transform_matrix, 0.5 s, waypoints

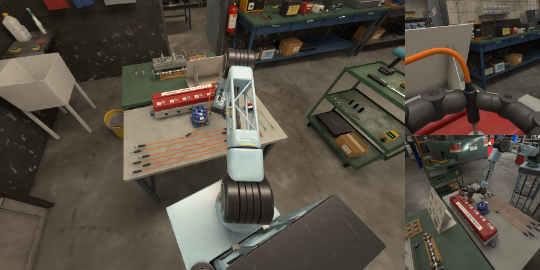R 869 -471 211, 73 -69 1, -67 -72 -17, 8, tips 0 -18 156, 30 127 154, 0 13 159, -30 126 156. Base. Camera 5 169 975, 53 -27 -81, -45 -89 0
matrix: -0.122 -0.675 0.728 0.869 -0.113 -0.719 -0.686 -0.471 0.986 -0.166 0.012 0.211; gripper: 0.008; thumb: 0.000 -0.018 0.156; index: 0.030 0.127 0.154; middle: 0.000 0.013 0.159; ring: -0.030 0.126 0.156
base: 0.000 0.000 0.000

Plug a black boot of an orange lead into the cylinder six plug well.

matrix: -0.071 -0.674 0.736 0.871 -0.162 -0.720 -0.675 -0.472 0.984 -0.167 -0.058 0.198; gripper: 0.000; thumb: 0.000 0.000 0.145; index: 0.030 0.128 0.155; middle: 0.000 -0.016 0.139
